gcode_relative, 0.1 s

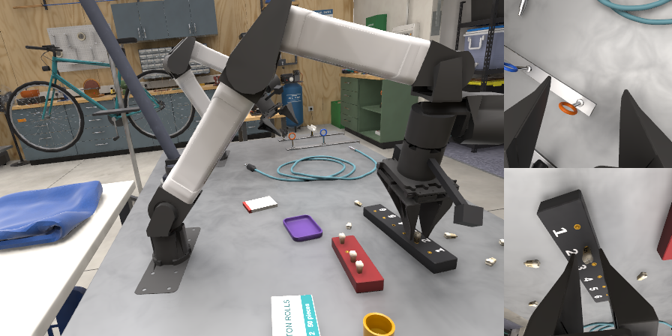R 483 -334 42, -4 25 -97, -99 -14 1, 24. L 318 302 95, 53 -22 -82, -81 -42 -41, 75. Camera 257 -786 326, -7 94 -32, 100 4 -9

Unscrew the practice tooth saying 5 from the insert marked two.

T1 G91 G1 X-0.7 Y0.1 Z0.0 A0.0 B0.1 C0.6 S24.3
